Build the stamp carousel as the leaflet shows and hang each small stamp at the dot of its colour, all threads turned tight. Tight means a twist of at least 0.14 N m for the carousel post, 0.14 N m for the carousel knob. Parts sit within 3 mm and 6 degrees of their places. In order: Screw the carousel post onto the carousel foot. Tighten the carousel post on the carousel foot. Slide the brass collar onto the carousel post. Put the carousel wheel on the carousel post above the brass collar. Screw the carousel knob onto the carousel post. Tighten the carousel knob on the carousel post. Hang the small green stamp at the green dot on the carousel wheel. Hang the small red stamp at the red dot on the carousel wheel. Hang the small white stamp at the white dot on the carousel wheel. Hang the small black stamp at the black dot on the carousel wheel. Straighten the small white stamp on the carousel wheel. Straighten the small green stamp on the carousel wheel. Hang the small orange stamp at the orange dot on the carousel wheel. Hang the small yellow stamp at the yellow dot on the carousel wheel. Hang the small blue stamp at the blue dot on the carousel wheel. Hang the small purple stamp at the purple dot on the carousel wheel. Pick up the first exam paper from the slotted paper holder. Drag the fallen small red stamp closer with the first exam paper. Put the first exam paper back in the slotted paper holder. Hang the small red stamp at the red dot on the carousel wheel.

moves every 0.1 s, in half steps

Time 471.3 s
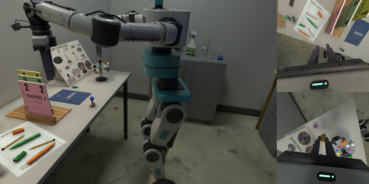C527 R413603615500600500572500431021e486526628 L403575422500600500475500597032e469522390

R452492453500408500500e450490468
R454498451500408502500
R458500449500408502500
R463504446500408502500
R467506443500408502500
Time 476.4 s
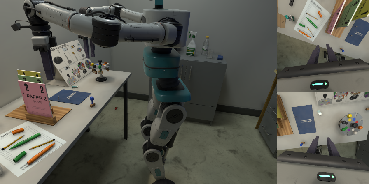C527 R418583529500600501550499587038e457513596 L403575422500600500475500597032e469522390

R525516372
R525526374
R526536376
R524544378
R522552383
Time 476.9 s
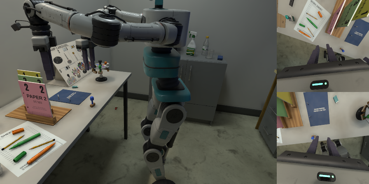C527 R425591498500600501550499587038e447516568 L403575422500600500475500597032e469522390

R521560389
R519574405
R514588428
R507588455
R502578482
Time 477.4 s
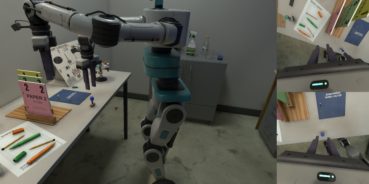C527 R430613474500600501550499587038e447528545 L403575422500600500475500597032e469522390

R498554498
R498524502
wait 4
R500500500
hold
hold
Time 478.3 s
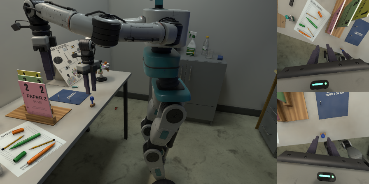C527 R429618474500600500550500587038e448532545 L403575422500600500475500597032e469522390

R500516500
R500532500
R500542502
R500542502
R500536500
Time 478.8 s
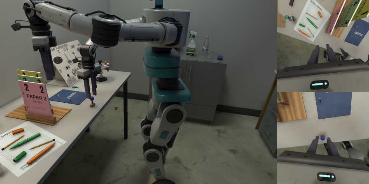C527 R429626474500600500550500587038e448537544 L403575422500600500475500597032e469522390

R500524500500500500476
R500512500
hold
hold
hold
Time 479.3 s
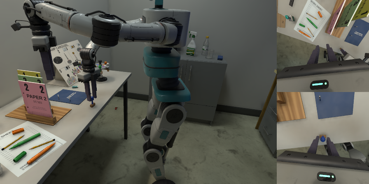C527 R429630474500600500550500587024e448539543 L403575422500600500475500597032e469522390

hold
hold
hold
R500466500500502500492
R498432502
R488416520500502500500
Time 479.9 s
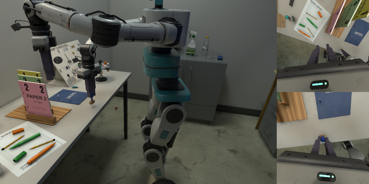C527 R429622475500600500550500586021e448535545 L403575422500600500475500597032e469522390

R478416537500504500500e491444543
R463422561500506498500
R451430578500506498500
R443448593500508500500
R437462600500508500500
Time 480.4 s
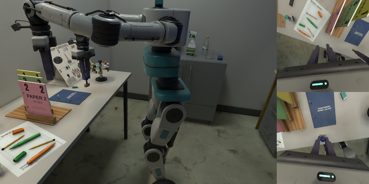C527 R418602492500600499555501584021e446523562 L403575422500600500475500597032e469521390

R436476604502508500500
R434482604502508500500
R434486604500506500500
R434488606500506500500
R436492608502508500500
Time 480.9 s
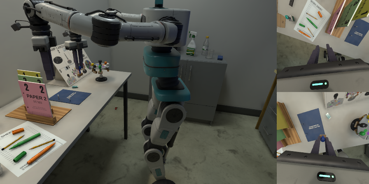C527 R400597521500600499560501580021e448522579 L403575422500600500475500597032e469521390

R440494610502508502500
R447498613502508502500
R453500616500508500500
R466506619500508500500
R480510621502508502500
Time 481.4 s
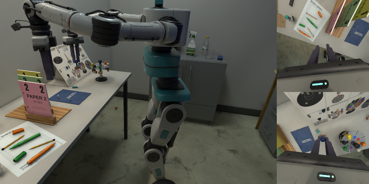C527 R387597552501600499566500575021e452523590 L403575422500600500475500597032e469521390

R498518623502506502500
R514524619500506500500 L500500500
R526526604500506500500
R536526584502506500500e543498559
R555528570502506500500e548500563
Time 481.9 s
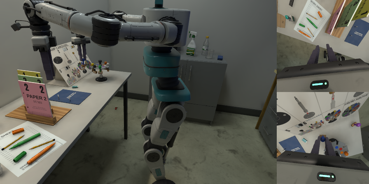C527 R391603582500600500570500571021e462525607 L403575422500600500475500597032e469522390

R568528560500506500500
R562526551
R549522539500502498500
R526512519
R509504505
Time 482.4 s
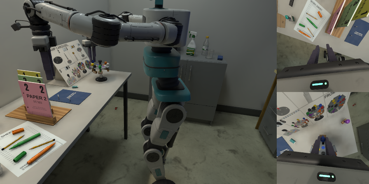C527 R405609594500600500573500569021e474527620 L403575422500600500475500597032e469522390

R500500500
hold
hold
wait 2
R507500495
R515502490
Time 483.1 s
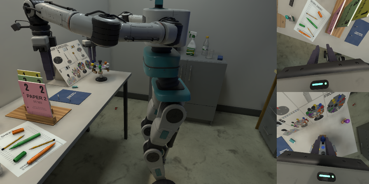C527 R406609594500600500573500569021e475527620 L403575422500600500475500597032e469522390

R519502488
R518502486
R514504486
R513504490
R509504493
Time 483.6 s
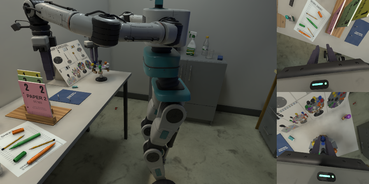C527 R410610590500600500573500569021e477527622 L403575422500600500475500597032e469522390

R505504495
R502504498
R500504500
hold
R500502500
